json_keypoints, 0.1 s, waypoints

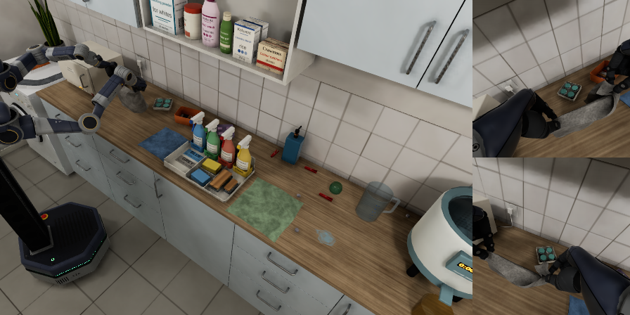R 674 59 246, -14 35 -93, 92 39 1, 0, tips 16 48 124, 15 65 125, 7 45 63, -10 42 56, -22 41 51. L 610 209 246, 12 -25 -96, -92 -40 -1, 0, tips 18 -38 126, 18 -54 127, 7 -45 63, -11 -43 55, -22 -42 51. Base. Camera 334 -1471 1197, 41 58 -70, 85 -52 7
{"right": {"points": [691.4, 17.2, 357.2, 665.1, 55.3, 246.0, 683.5, 63.1, 246.1], "thumb": [15.7, 48.1, 124.0], "index": [15.0, 64.8, 124.9], "middle": [6.8, 45.3, 62.6], "ring": [-9.9, 42.5, 56.1], "little": [-21.6, 41.5, 51.3]}, "left": {"points": [595.2, 239.3, 361.5, 600.7, 205.2, 246.2, 619.0, 213.1, 246.4], "thumb": [18.2, -37.8, 125.8], "index": [18.2, -54.3, 126.6], "middle": [6.6, -44.9, 62.9], "ring": [-10.5, -43.3, 55.5], "little": [-22.1, -42.0, 50.8]}, "base": [0.0, 0.0, 0.000]}

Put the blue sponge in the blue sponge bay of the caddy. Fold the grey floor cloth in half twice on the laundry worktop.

{"right": {"points": [691.5, 17.0, 357.3, 665.2, 55.0, 246.1, 683.6, 62.8, 246.2], "thumb": [15.9, 60.0, 119.5], "index": [16.9, 52.3, 121.3], "middle": [6.8, 45.2, 62.8], "ring": [-9.5, 41.3, 56.8], "little": [-21.0, 41.4, 51.2]}, "left": {"points": [593.7, 240.6, 361.1, 599.8, 205.3, 246.1, 618.6, 213.6, 246.4], "thumb": [16.6, -56.0, 119.7], "index": [19.5, -37.7, 120.5], "middle": [6.6, -44.9, 62.8], "ring": [-10.7, -43.6, 55.3], "little": [-21.7, -41.7, 51.4]}, "base": [0.0, -0.1, 0.000]}
